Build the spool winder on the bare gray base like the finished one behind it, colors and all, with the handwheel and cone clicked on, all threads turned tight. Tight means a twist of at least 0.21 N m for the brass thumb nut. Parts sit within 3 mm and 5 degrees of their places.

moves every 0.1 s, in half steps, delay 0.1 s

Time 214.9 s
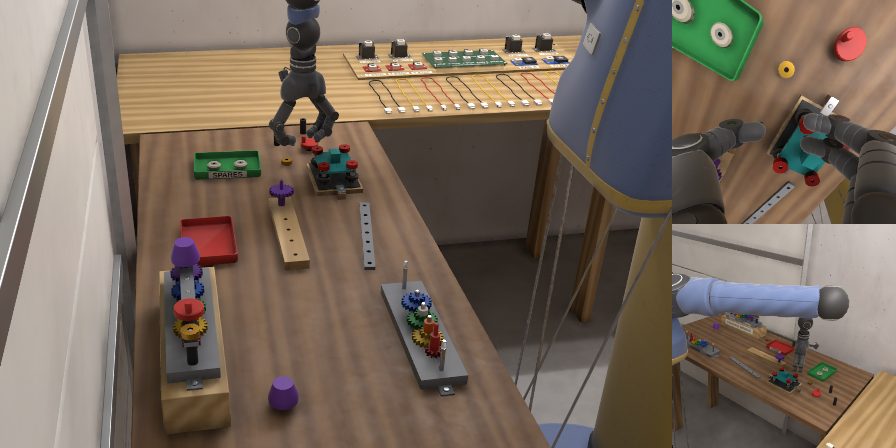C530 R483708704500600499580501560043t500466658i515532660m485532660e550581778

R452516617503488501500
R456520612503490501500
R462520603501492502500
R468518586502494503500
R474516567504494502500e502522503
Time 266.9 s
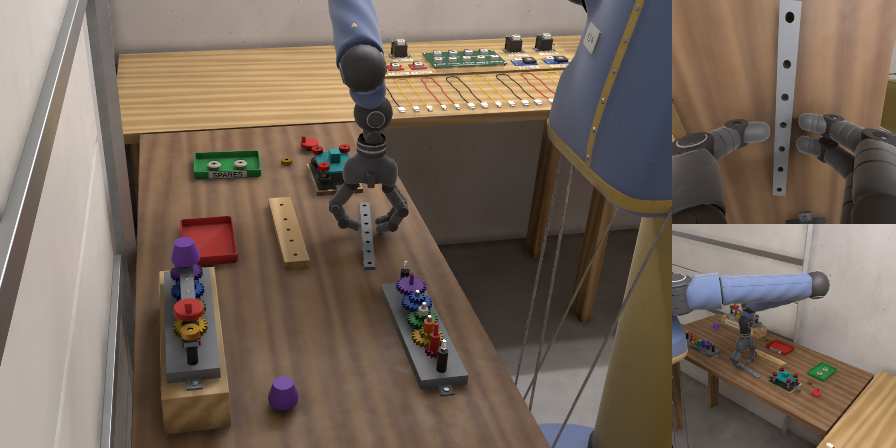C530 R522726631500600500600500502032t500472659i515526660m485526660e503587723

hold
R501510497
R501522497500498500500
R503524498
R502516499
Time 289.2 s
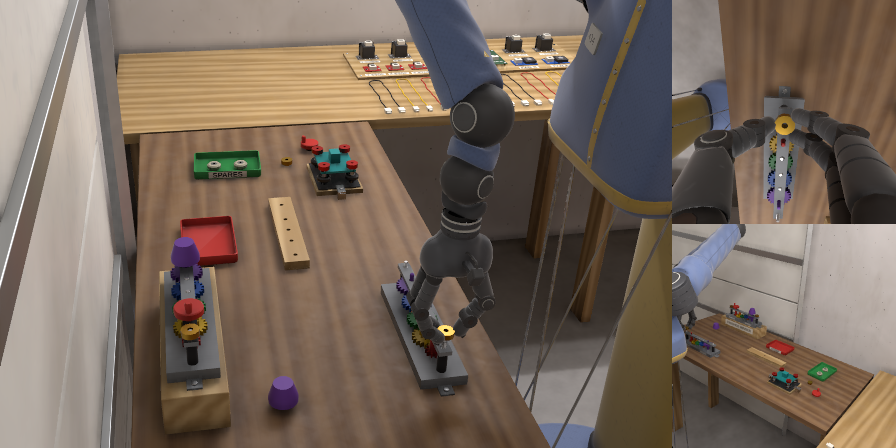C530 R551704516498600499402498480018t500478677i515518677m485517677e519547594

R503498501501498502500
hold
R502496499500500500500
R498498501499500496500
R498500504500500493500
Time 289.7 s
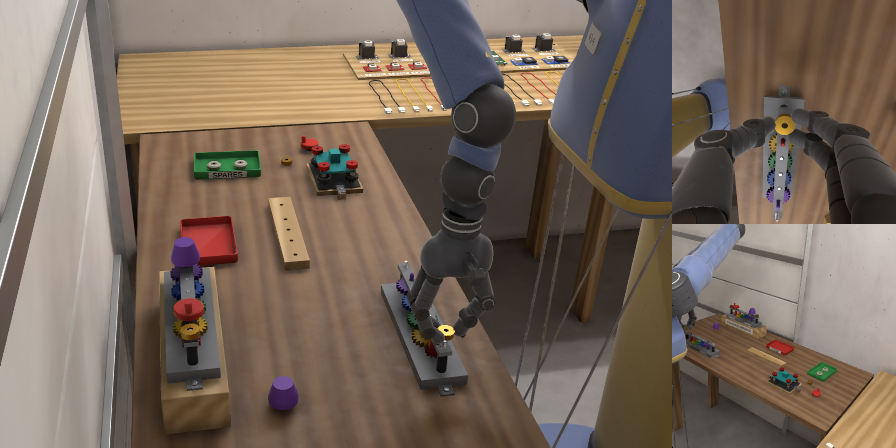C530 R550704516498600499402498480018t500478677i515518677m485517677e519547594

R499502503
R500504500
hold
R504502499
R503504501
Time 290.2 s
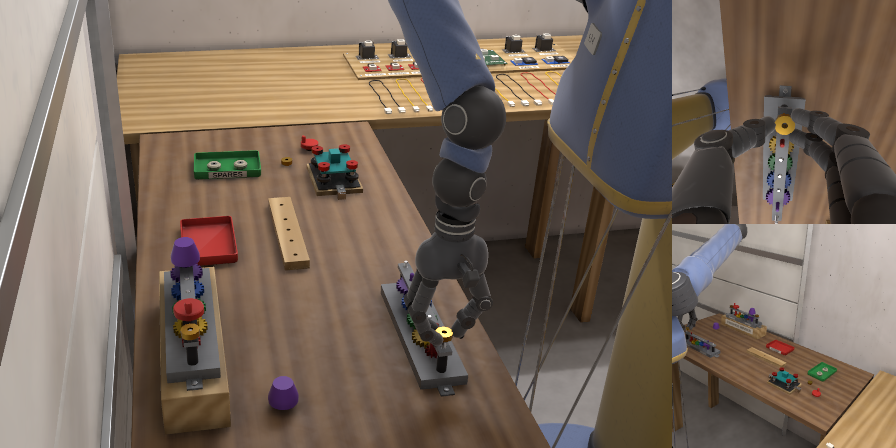C530 R550705516501600499402501479018t500478677i515518677m485517677e517549595

R501504502
R500504500
R503506501
Rt500508497
hold
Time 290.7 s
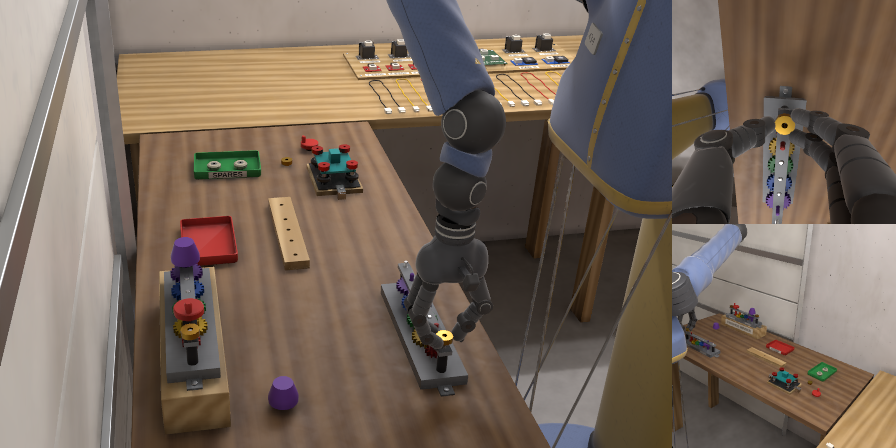C530 R550707516501600499402501479018t500478677i515518677m485517677e517550595

hold
R501500502
R503502501500502500500
R503504501500512500500
R503502501502526499500
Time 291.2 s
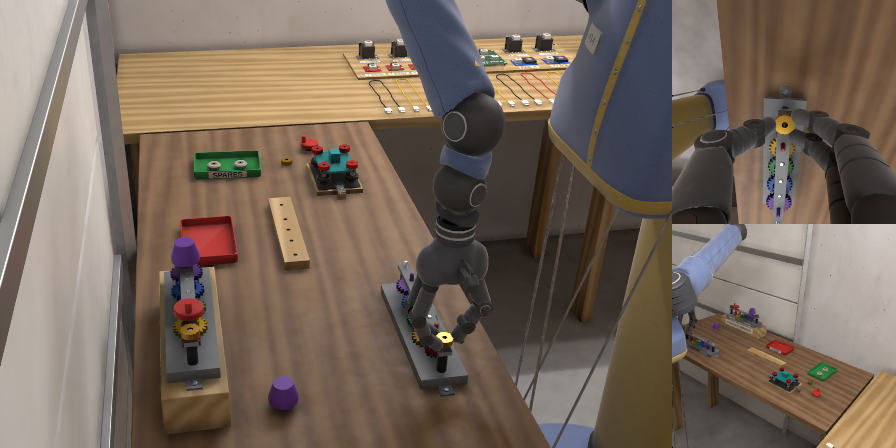C530 R550708516501600499402501481017t500478677i515519678m485517677e517550595

R503502501502556499500t500509497i500493498m500495499
R503502501500584500500t500511496i500491497m500493498
R500500500500598500500
R500502500502602499500
R502502499502602499500i500492497m500495498
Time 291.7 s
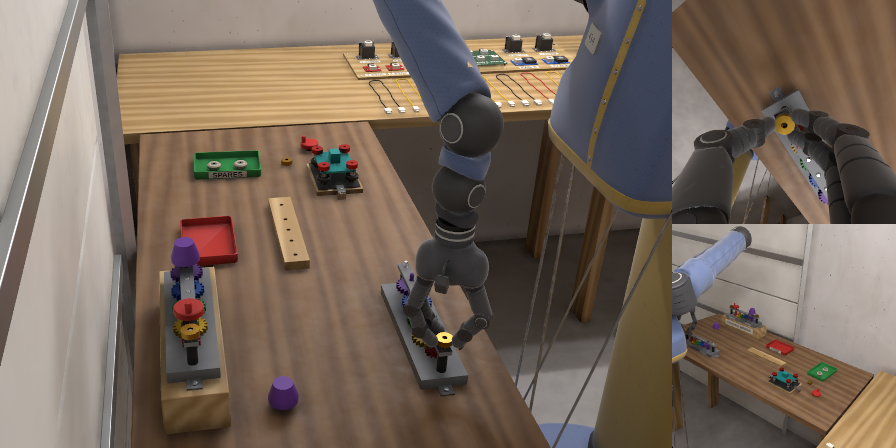C530 R550708516502600499411502546017t500478676i515518677m485516677e512558598

R500500500501600502500
R500500500501600502500
R500502500503602501500e483546514
R500500500502602499500
R498500501500600500500
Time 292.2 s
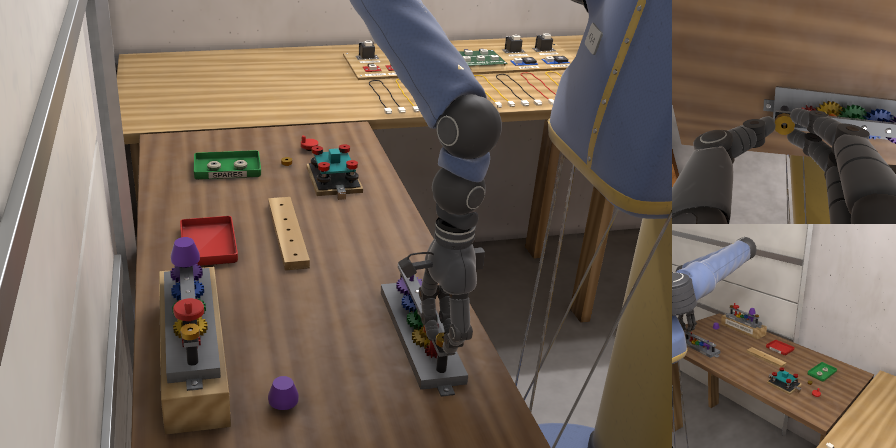C530 R550708516502600499485501599017t500478676i515518677m485516677e507571603

R498502501503600501500e487540513
R499500503503602501500
R499500503503602501500
R499502503503600501500
R499502503503600501500
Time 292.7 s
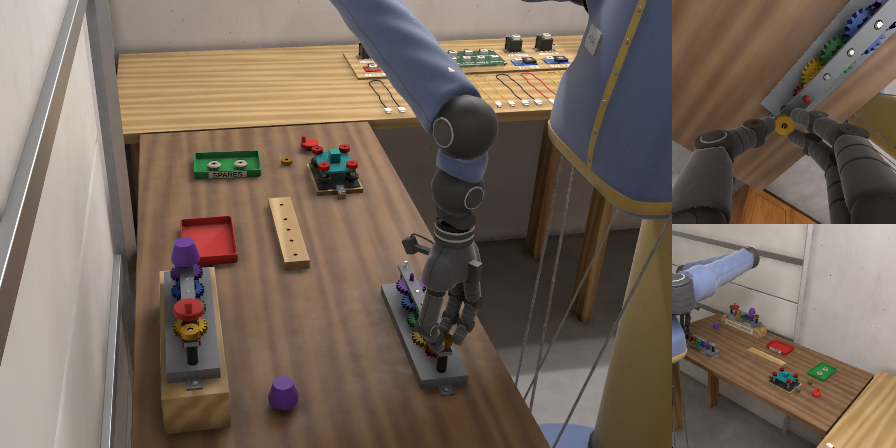C530 R550708516502600499571499571017t500478676i515518677m485516677e503582606

R501500504501600502500e490536514
R501500504501598502500
R501502504503596501500
R502500506502596499500
R502500506502596499500
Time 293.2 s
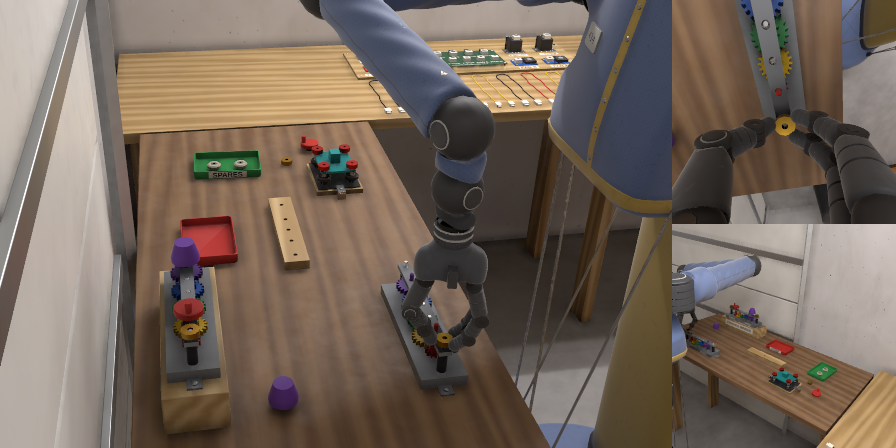C530 R549708516502600499599498487016t500478676i515518677m485517677e501592609

R503502505503596501500
R503500505503598501500e498526504
R505500504501594502500e499488498
R504500502500590500500
R504500502502590499500t500509497m500491497
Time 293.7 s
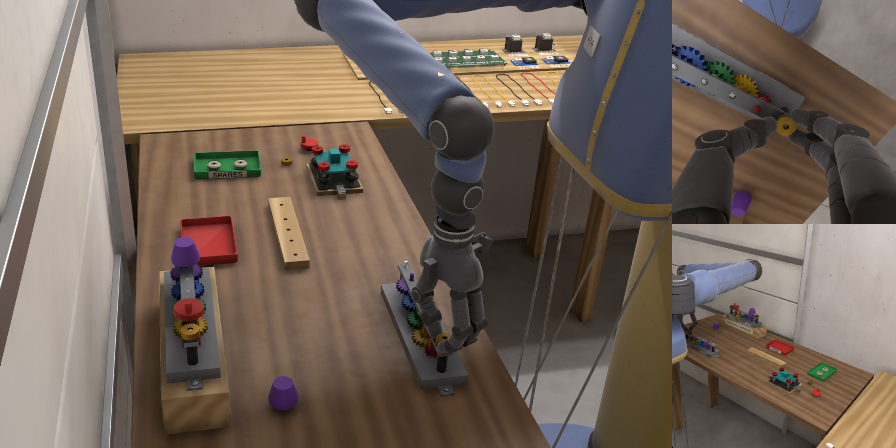C530 R549708516501600499559499419016t500480676i515518677m485518677e501597610

R504500502502590499500e498516501
R504500502502588499500
R504498502502590499500
R503498501503594501500
R503500501501576502500
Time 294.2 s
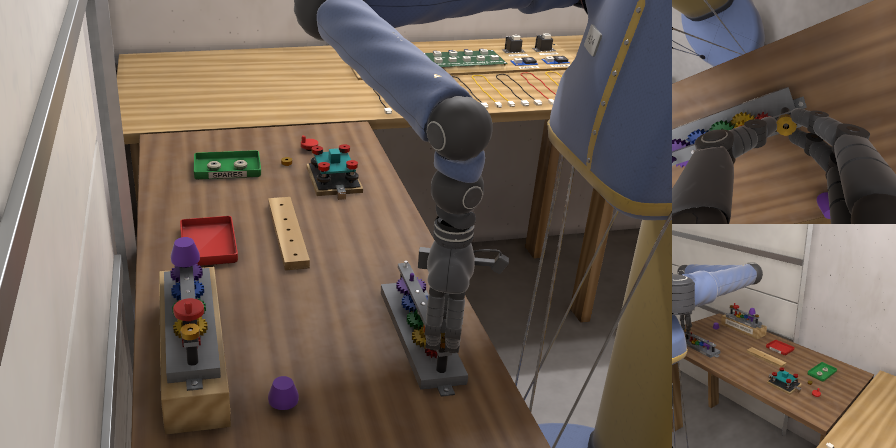C530 R550708517502600499479500402016t500480676i515518677m485518677e501602611

R503498501500540500500e499464496
hold
R501500502
hold
R501498502501498502500t500505499i500495499m500496499
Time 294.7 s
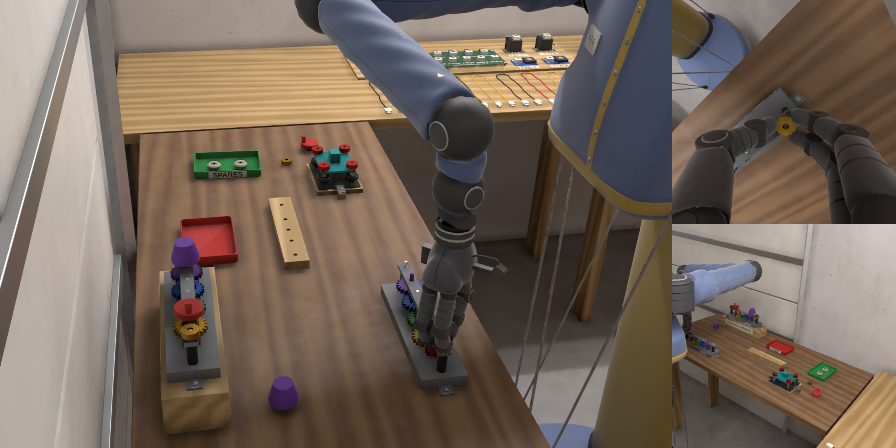C530 R550708516502600499446500416016t500480676i515518677m485517677e501599610

R504496502502496503500t500501500i500499500m500499500
R506496501501494504500t500499500i500501500m500501500
R503496501501492502500t500497500i500502500m500502500e505454490
R503496501500472500500t500496499i500503499m500503499e505444492
R501496502500436500500t500497500
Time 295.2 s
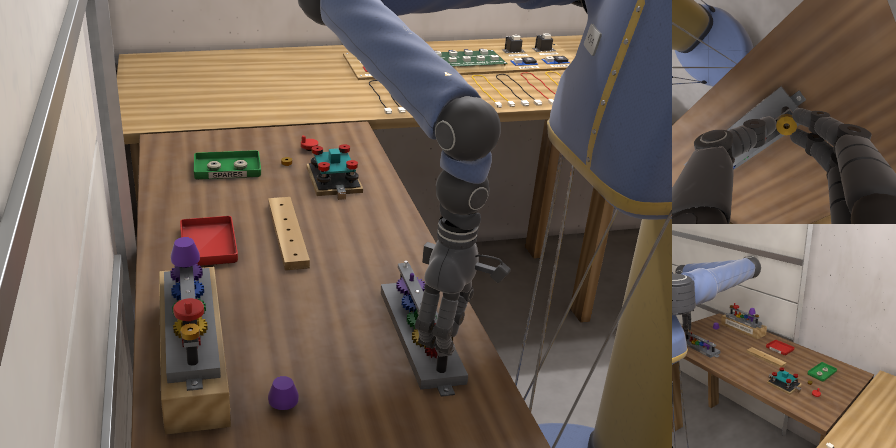C530 R550708517500600500450500414019t500478676i515520678m485520678e502594608

R501498502500410500500m500502500e502468499
R500496500502402499500i500501500
R499498498502402499500m500501500
R499500498500400500500e505468497
R499496498500402500500m500501500
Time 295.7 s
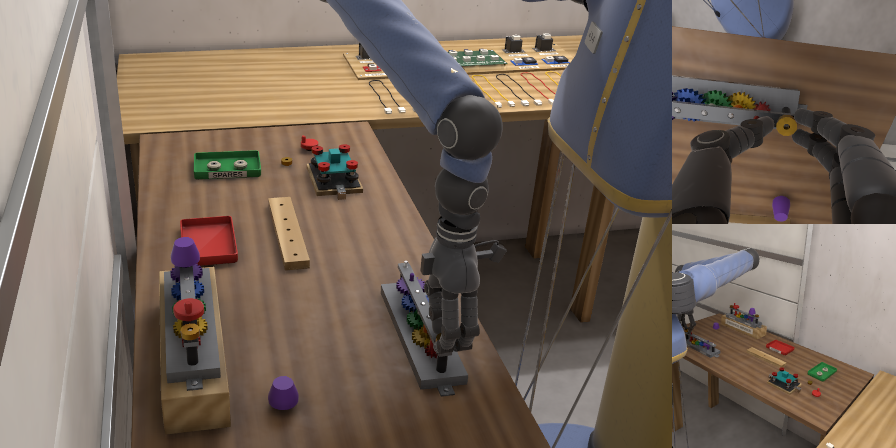C530 R550708517500600500534500406025t500475676i515523677m485522677e503584606

R502496499500406500500t500499500i500502500m500502500e511460491
R502498499502410499500i500502501m500502501e507474493
R502498499502410499500
R499498498500406500500
R501498497500402500500t500499500
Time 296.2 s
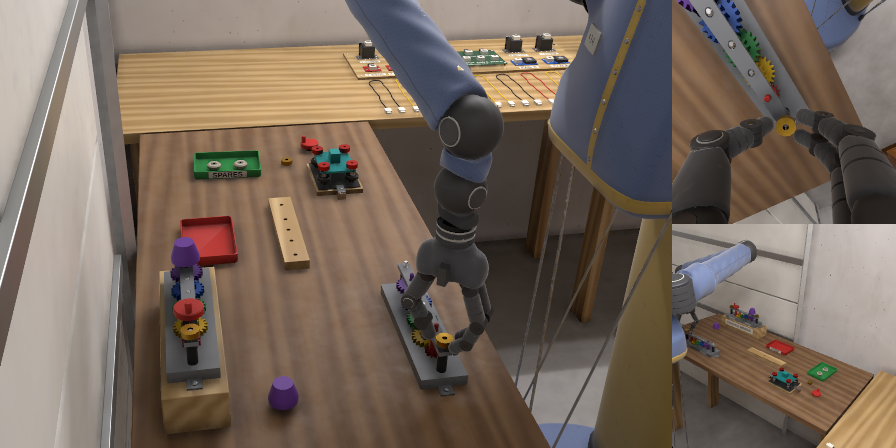C530 R549708516500600500594500466028t500474676i515525678m485525678e506575603

R502496496500400500500
R502496499500400500500
R503498498502402499500
R503498498502402499500e520460482
R503498498500402500500
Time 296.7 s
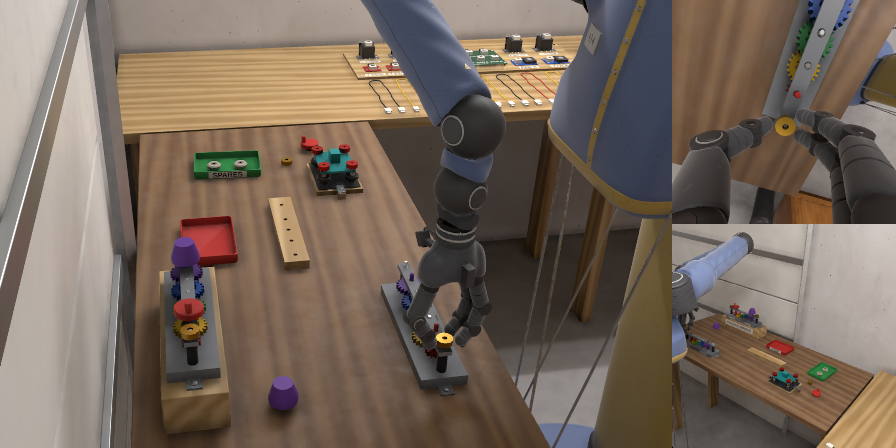C530 R550708516500600500583500556029t500474676i515525678m485525678e509565600

R502496499500400500500
R503496498500400500500e524458482
R504498499500400500500
R503498501500400500500
R503498501502398499500e527460483
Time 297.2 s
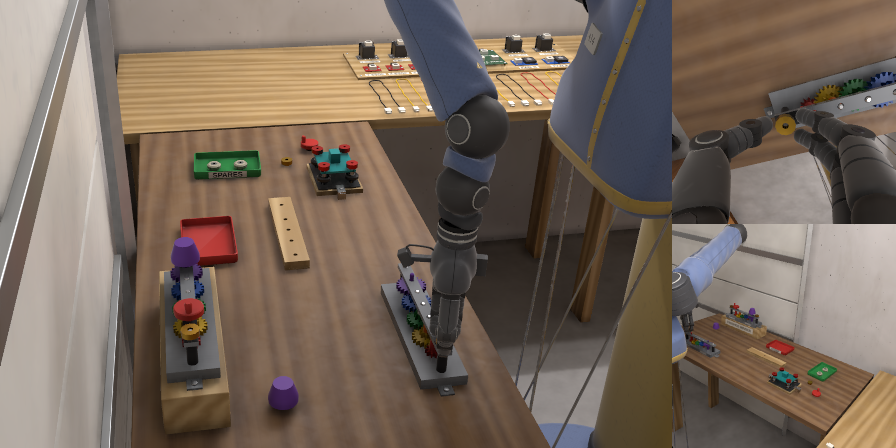C530 R550708516499600500504500600029t500474676i515525678m485525678e516553594

R503496501502396499500
R506496501500398500500e533458478
R504498502500406500500
R502498503500414500500e513484494
R502498503501416497500e489510509
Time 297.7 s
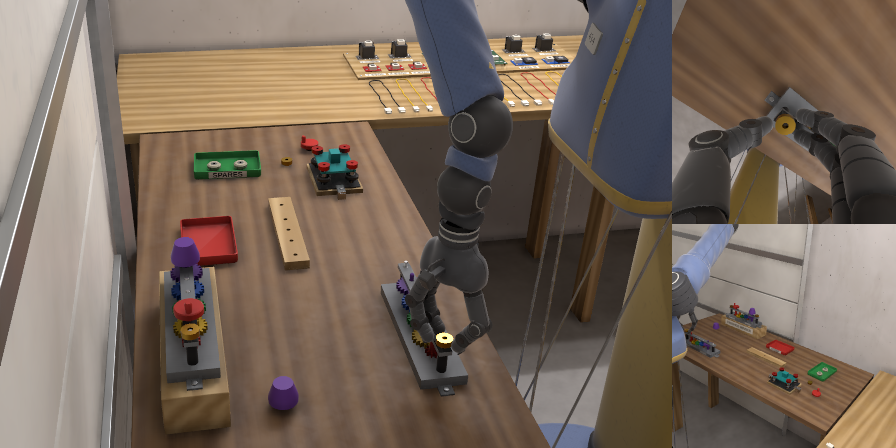C530 R550708516499600500422499563029t500474676i515525678m485525678e526542588

R502498503502418499500e490508507
R501498502500418500500e500500500
R503498501500416500500e495504503
R506498501500418500500
R503498501500442500500
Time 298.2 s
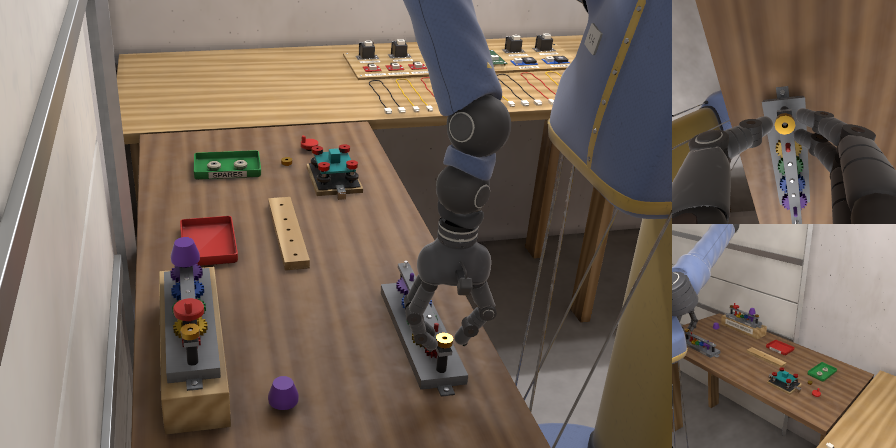C530 R550708516500600500400500497029t500474676i515525678m485525678e525542589

R501498502500476500500
hold
R500496500500500500500
hold
R503498501t500501500i500499500m500498500
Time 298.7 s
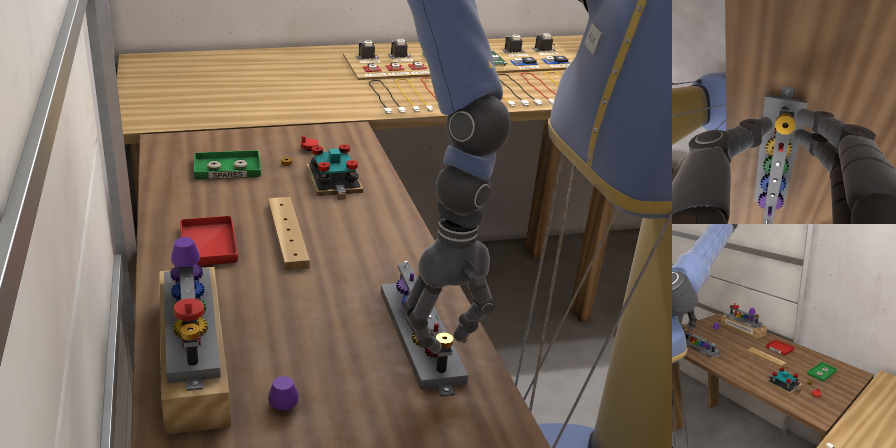C530 R551708516500600500404500471029t500474676i515525678m485525678e527540588

R503500501500504500500t500504500i500495500m500495500e490512507
R501502502500508500500m500495500e480524510
R501500502500510500500t500504500i500495500m500495500e475532514
R503500501500516500500t500504500i500495500m500495500e475532514
R502498499500542500500t500504500i500499500m500495500
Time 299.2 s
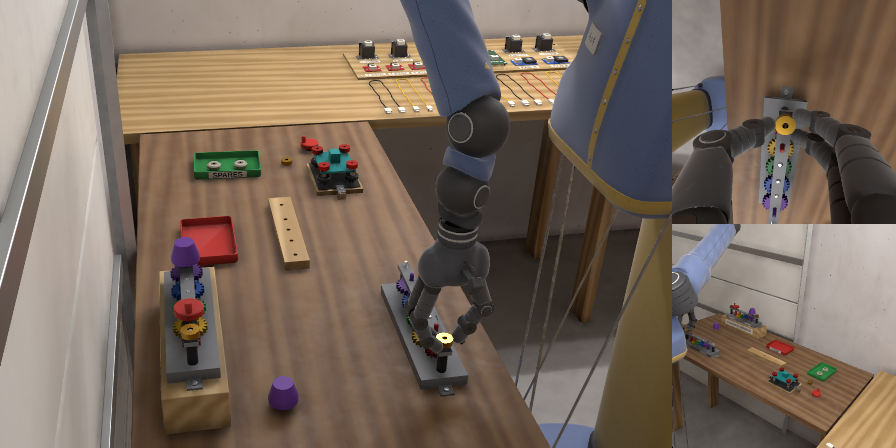C530 R551708516500600500403500477020t500478676i515520678m485519678e524544590

R502498499500576500500t500499500i500501500m500494500
R502500499501596502500t500503499i500497499m500498499
R502500499499602503500t500507498i500494498m500496498
R503500498498602501500t500511496i500491497m500494497
R502498499498602501500
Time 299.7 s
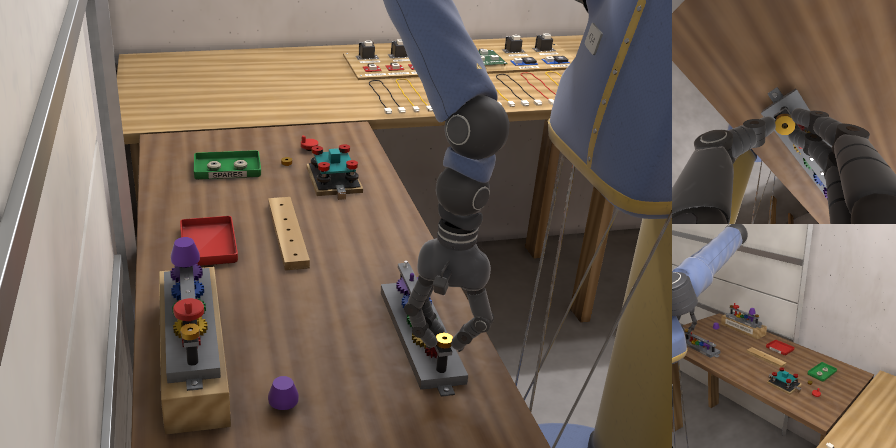C530 R550708516500600500410500543018t500478677i515519678m485517678e516554595

R500498500500604500500m500492497
R499500498500602500500
R500498500501602502500t500510497i500493498e481542515
R500498500501602502500
R500500500500600500500
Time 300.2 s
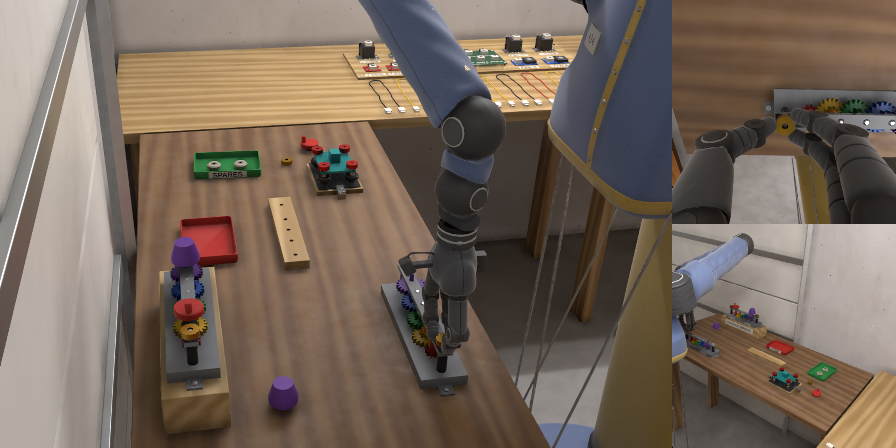C530 R550708516500600500494500600016t500479676i515518678m485517678e509566600

R498498501498598501500
R499498503499594503500e485538514
R499500503501590502500e495518503
R499500503500588500500e496510505
R499498503500592500500
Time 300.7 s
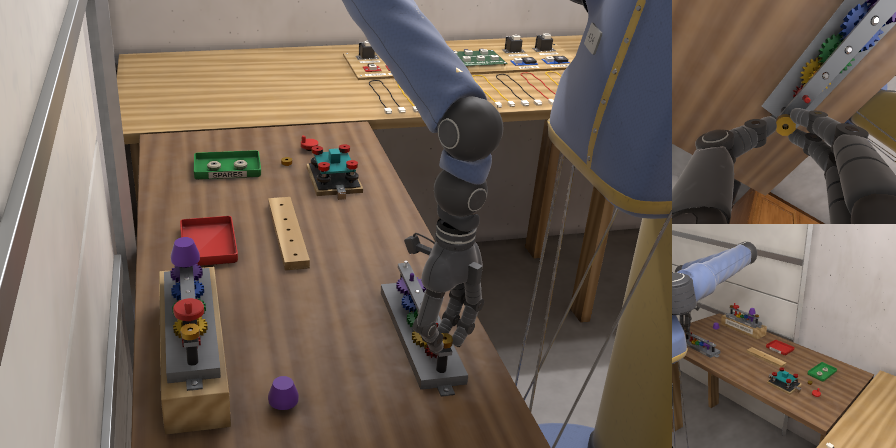C530 R550708516500600500574500568015t500479676i515517678m485517678e505576603

R501500504500596500500
R501500504500596500500
R501500504501596502500e492532510
R502500503501598502500
R503500505501598502500
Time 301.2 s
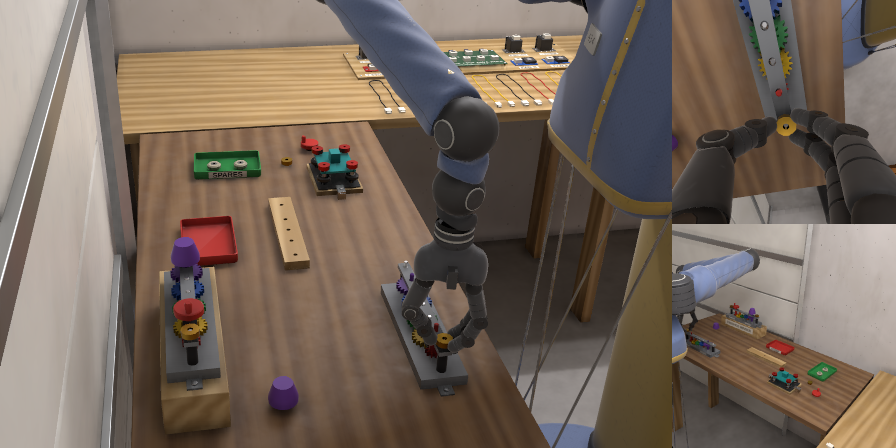C530 R549708516500600500599500484015t500480676i515518678m485518678e503585606

R503500505500596500500
R504500502498596501500
R505500504501598502500e494532506
R505500504501598502500
R506500501500594500500
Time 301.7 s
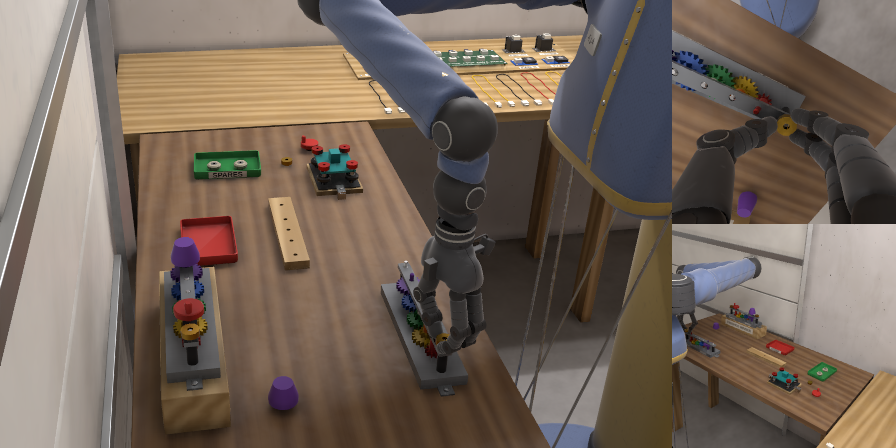C530 R549708517500600500547500412015t500481676i515518678m485518678e501594609

R506500501500588500500e498508501
R506500501500586500500
R506500501501584502500e501512497
R504500499500580500500e501482497
R503500501500552500500
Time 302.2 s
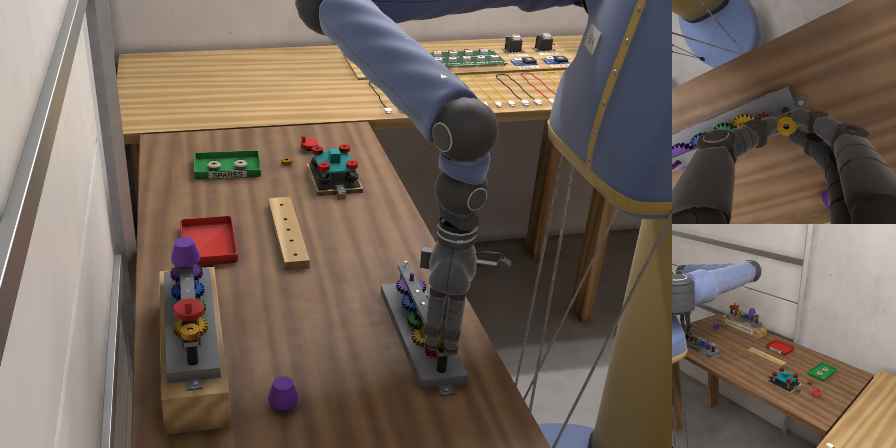C530 R550708517500600500467500405015t500481676i515518678m485518678e501599609

R503500501500520500500e500486500
hold
hold
R503498501500496500500t500507497i500494498m500493497e498484497
R503496501500494500500t500503499i500498499m500497499e502470496
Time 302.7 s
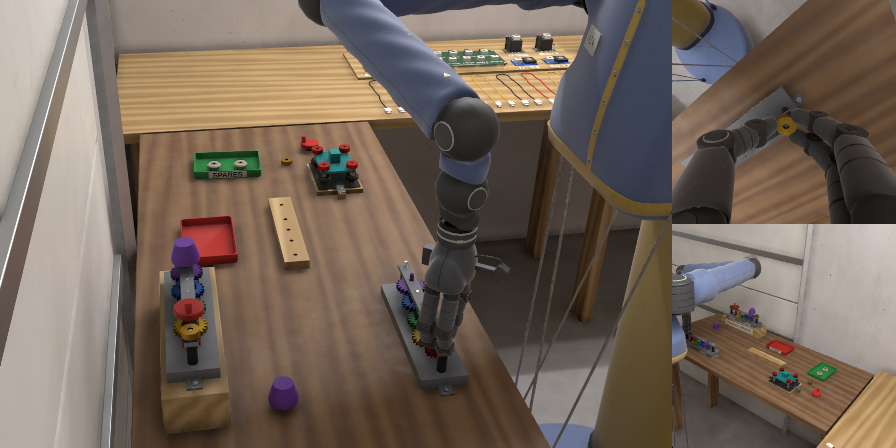C530 R550708517500600500452500412015t500481676i515518678m485518678e502595608

R503496501500492500500t500499500i500501500m500501500e504468495
R503496501500484500500t500498500i500502500m500502500e504470495
R501496502500452500500t500497500i500503500m500503500
R500498500500418500500t500496500i500504500m500504500e506464494
R500500500500404500500t500495500i500504500m500506500
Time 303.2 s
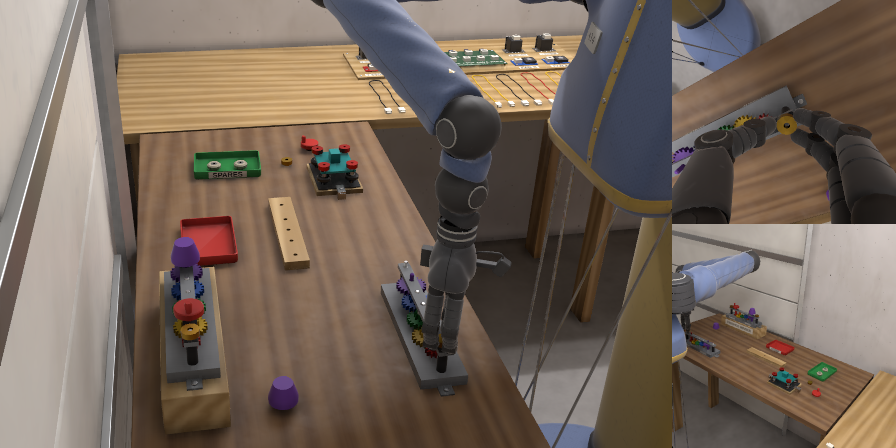C530 R550708517500600500477500403021t500478676i515522678m485521678e503586607

R500498500500402500500
R500496500502406499500e507466493
R500498500502410499500m500500499
R501496497500410500500m500499500e503482498
R502498499500406500500
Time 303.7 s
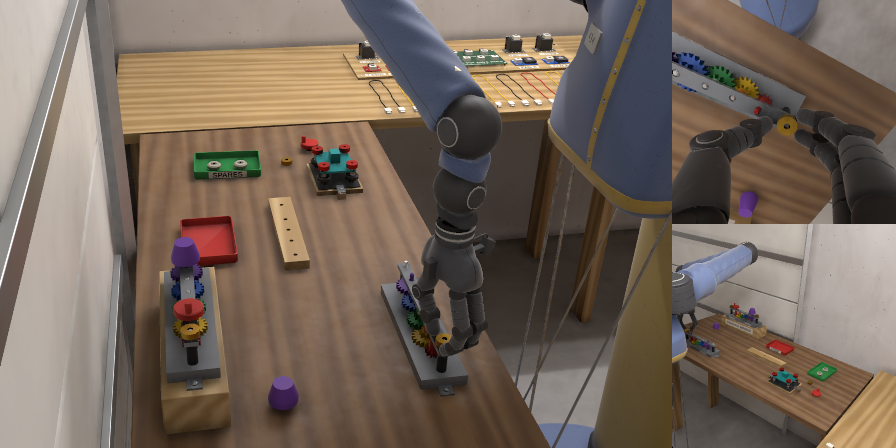C530 R549708517500600500561500421029t500474676i515525678m485525678e505576604

R501498497500404500500
R501498497500402500500
R502498496500402500500e516460485
R501498497500402500500
R502496499500402500500
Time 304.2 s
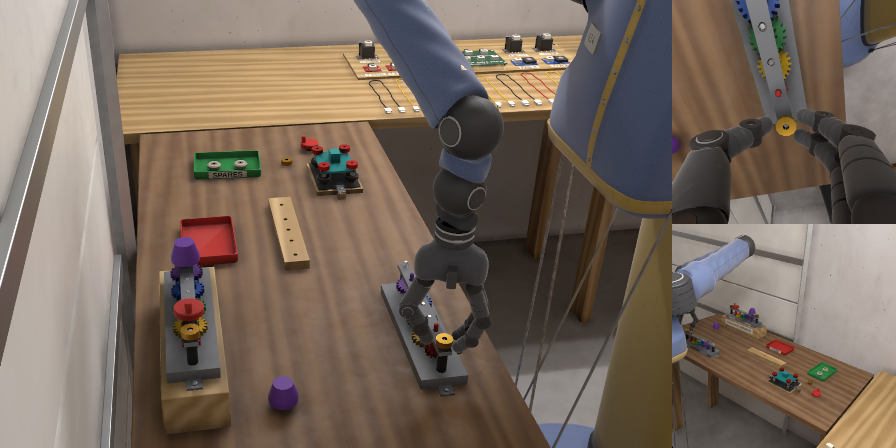C530 R549708516500600500600500491029t500474676i515525678m485525678e508568601

R502496499500402500500e519460485
R502498499500402500500
R503498498500400500500
R503498498500398500500e528458477
R503496498500398500500
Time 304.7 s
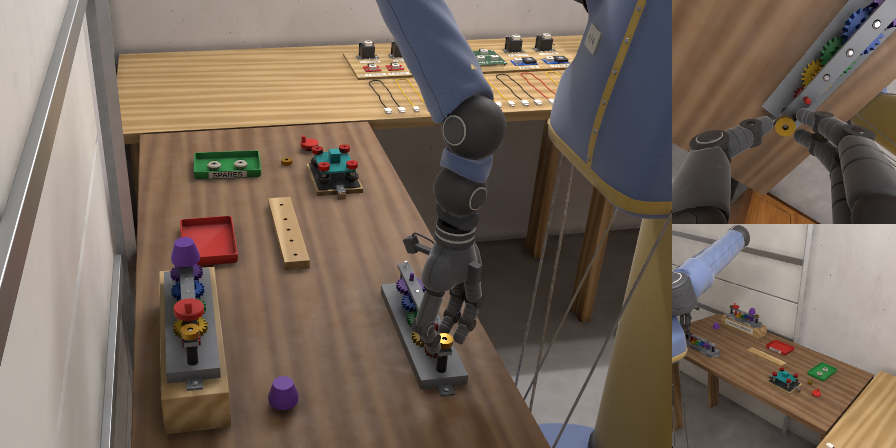C530 R550708516500600500559500581029t500474676i515525678m485525678e514557597

R504496499500396500500
R504498499502396499500e532460476
R503498501502398499500
R503496501500406500500
R504496502500414500500e517478489
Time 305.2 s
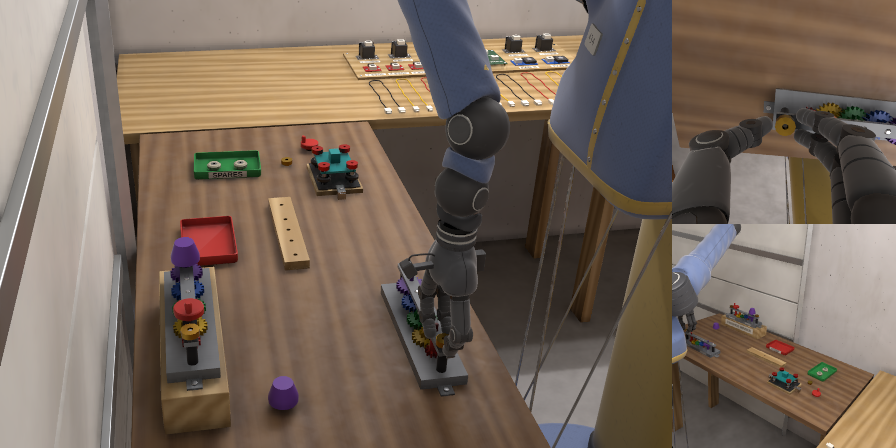C530 R550708515500600500467500594029t500474676i515525678m485525678e523545589

R504498502500418500500e507492496
R504498502500418500500e492508505
R504498502500418500500e492508505
R504498502502418499500e488510508
R504498502502418499500
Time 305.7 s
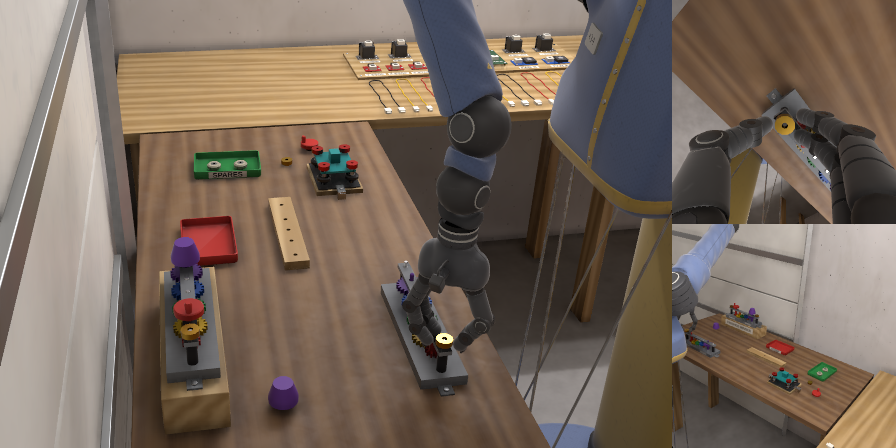C530 R550708516500600500410500544029t500474676i515525678m485525678e525542588

R501498502500418500500e498502504
R501498502500416500500e494504506
R502498503500422500500
R501496502500452500500
hold
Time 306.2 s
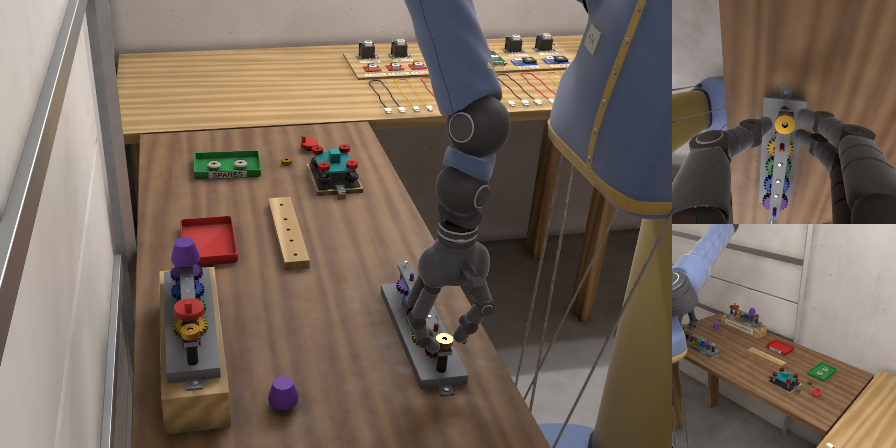C530 R550708516500600500404500472029t500474676i515525678m485525678e526541588

hold
hold
R500500500500504500500t500505500i500494500m500494500e487516506
R503502501500508500500e479526511
R503502501500514500500i500494500m500494500e474532515
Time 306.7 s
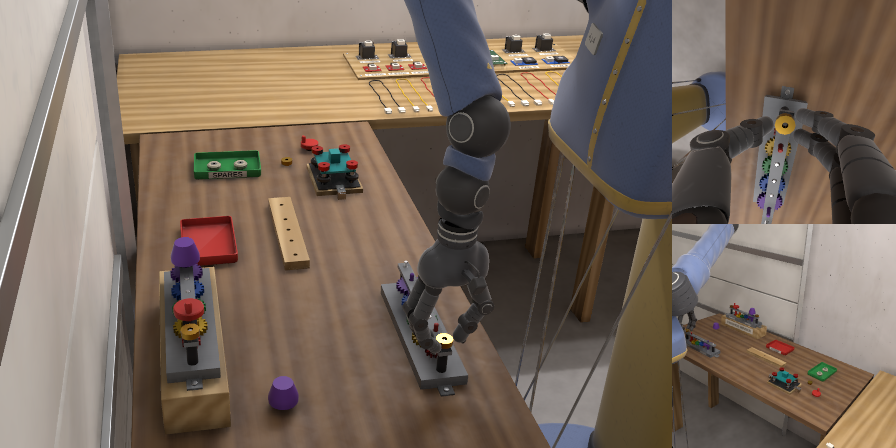C530 R550708516500600500404500471025t500476676i515523678m485523678e525542588

R503500501500522500500t500505500i500494499m500494499e473532517
R503498501500552500500t500500501i500499499m500494499
R503498501500584500500t500501500i500499500m500499500
R502500499499600503500t500504498i500496499m500497499
R502500499499602503500t500508497i500492498m500495498
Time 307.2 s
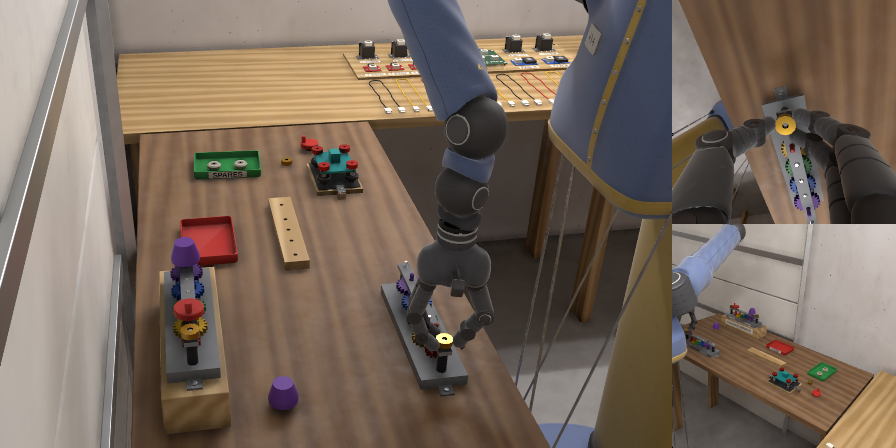C530 R551708516501600500401501510019t500478677i515520678m485518678e518550593

R502500499500602500500t500511496i500491497m500493497
R501498497500604500500
R501498497500604500500m500493498
R500498500498602501500e481542515
R500498500499600503500
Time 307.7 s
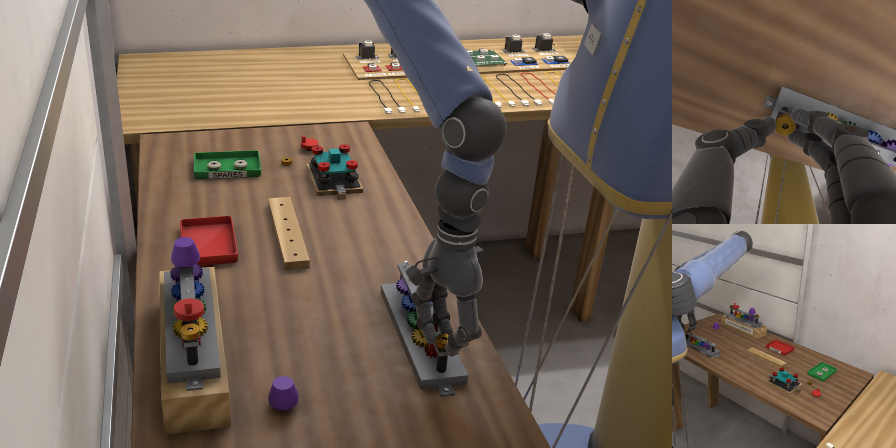C530 R550709516501600500461500592016t500479677i515519678m485517678e510564599

R500500500501598502500
R500500500500598500500
R498498501500598500500
R499498503500594500500e489534512
R499500503499588503500e494514506
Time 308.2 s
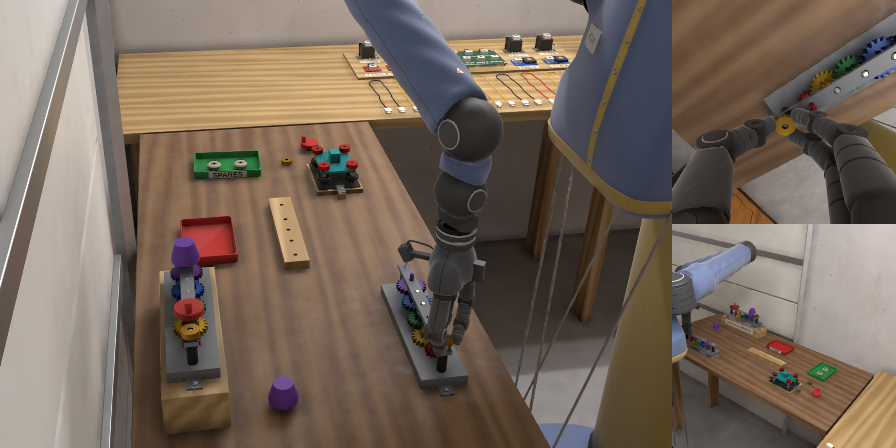C530 R550708516501600500542500591016t500479677i515518678m485517678e506575603

R499500503499588503500e496512505
R499498503500592500500
R501498504500596500500
R501500504500598500500
R501500504501598502500e490538511
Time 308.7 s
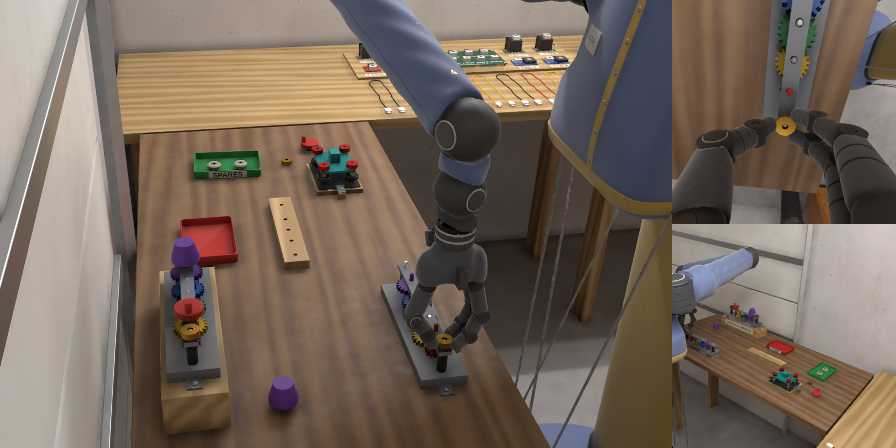C530 R549709516500600500598500518016t500479677i515518678m485517678e504582605

R503498505501598502500
R503500505501598502500
R503500505500598500500e495532510
R503500505500598500500
R505498504501596502500
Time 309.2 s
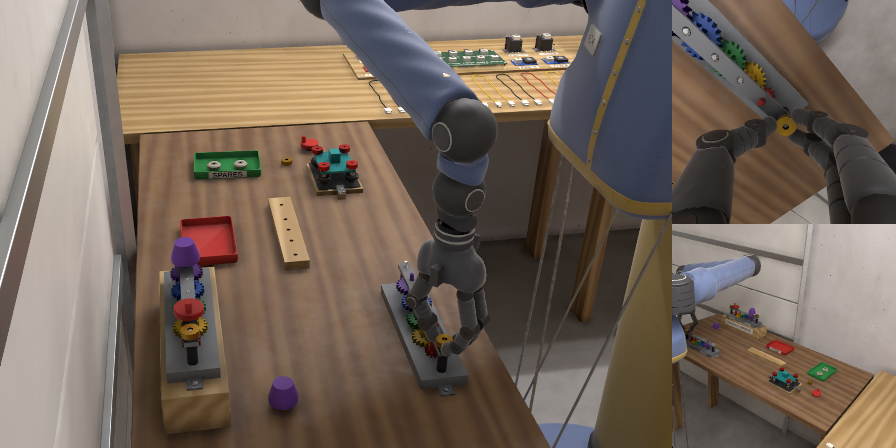C530 R549709516500600500573499432016t500479676i515518678m485517678e502592608

R510500505501596502500
R518502510500596500500
R525502510501592497500i500486496m500499499
R534502509501588494500i500486496e502508499
R543500503498588494500e502474492
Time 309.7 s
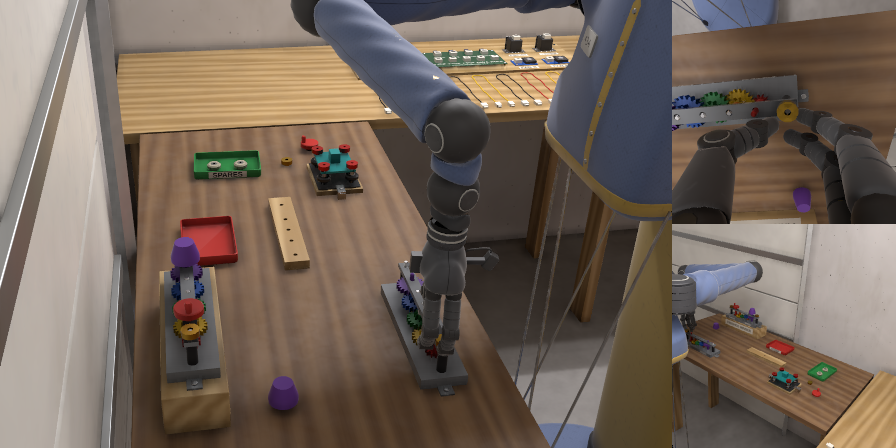C530 R545708517497600500504500400013t500482676i515524679m485510676e501599610

R526498500498582497500t500505498m500499500
R512500497499550496500t500507497i500487496
Ri500486496e501498497
hold
Re499494496
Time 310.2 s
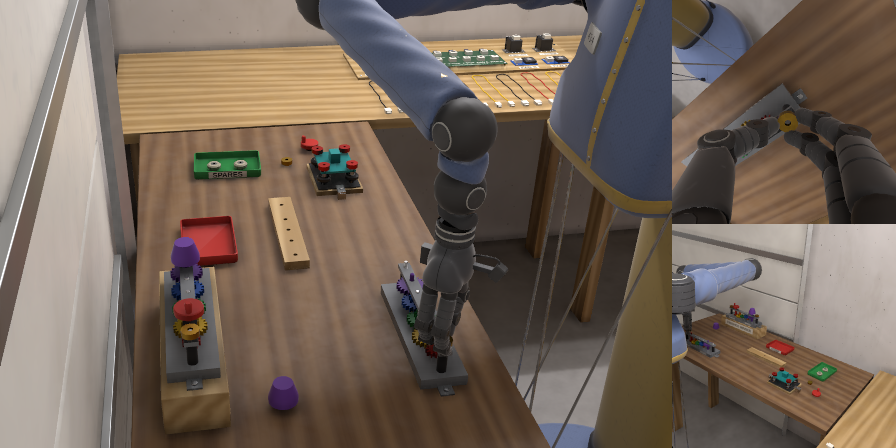C530 R549708518500600500452500413012t500482675i515523679m485511676e501596609

R511500495500498500500
hold
Rt500505498i500491497m500499500
R509498496499496498500t500502499i500497499m500499500
R509498496499492498500t500499500i500501500m500501500e500476493
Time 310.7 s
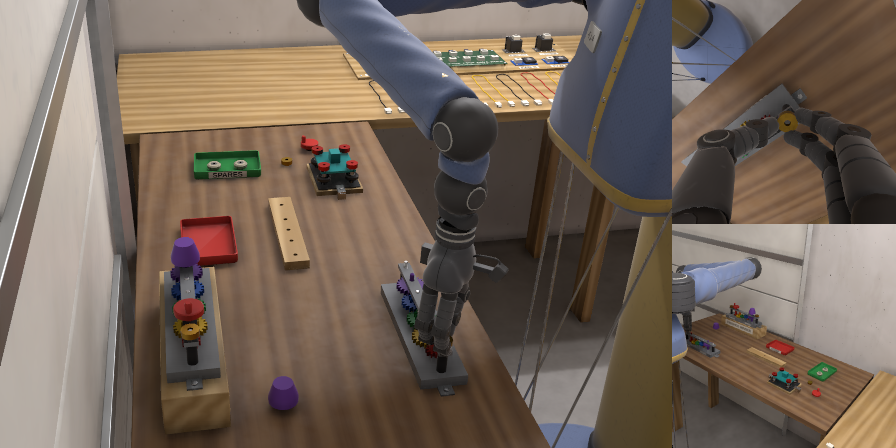C530 R549708517499600500452500413013t500482676i515523679m485511676e501595609

R508498495500490500500t500498500i500502500m500503500e505460490
R510498493500480500500t500496500i500503500m500504500e507464488
R509500496502448499500t500496500i500504500m500506501e506472491
R505496497501414497500t500494500i500502499m500512502e506468494
R505498497501400497500t500496501i500499499m500513502
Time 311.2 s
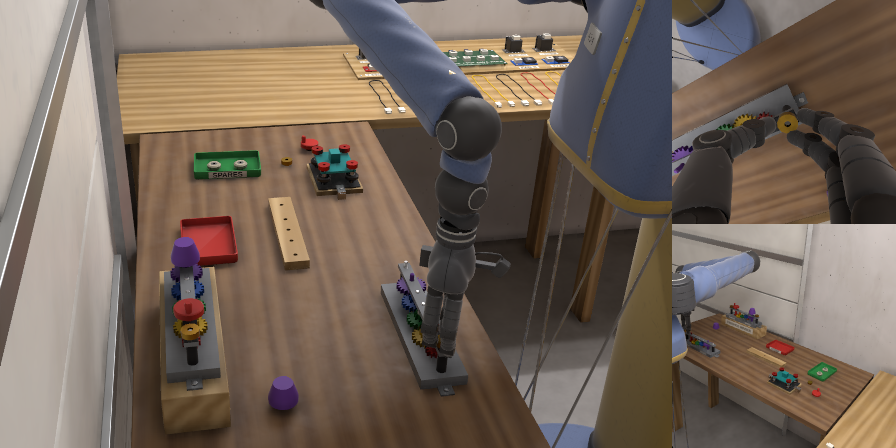C530 R550708517499600500478500403022t500477676i515527680m485516676e503587607

R503498498500398500500i500498499m500512502e507460493
R502498499500400500500m500506501
R500498500502402499500m500499500
R499498498502406499500e506484494
R501498497500410500500
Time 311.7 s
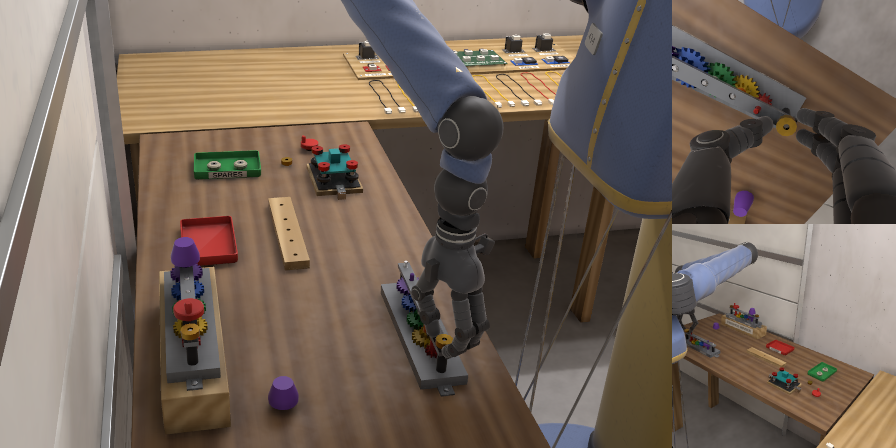C530 R550708517500600500565500424030t500474677i515526679m485527678e505577604

R501498497500410500500
R502496499500406500500
R503498498500404500500e512462490
R502498499500402500500
R501498497502402499500
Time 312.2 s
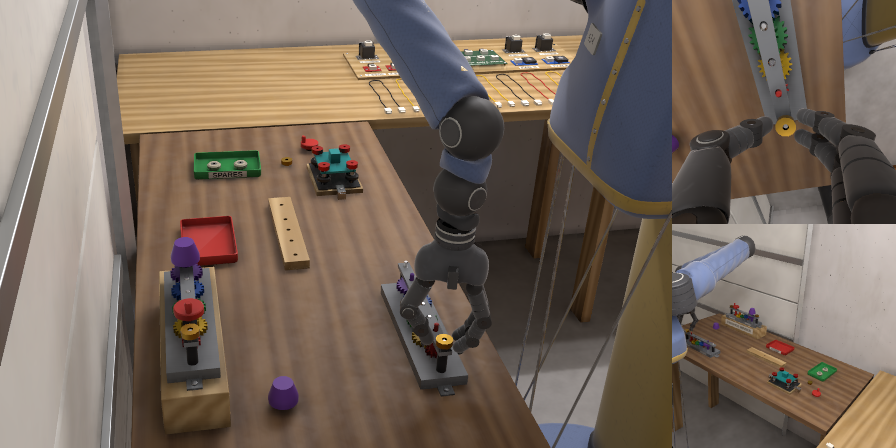C530 R549708516500600500600500493029t500474677i515526679m485526678e508569601

R501498497502402499500e520460482
R503496498500402500500
R503496498500400500500
R503498498500398500500e526458481
R503498498500396500500
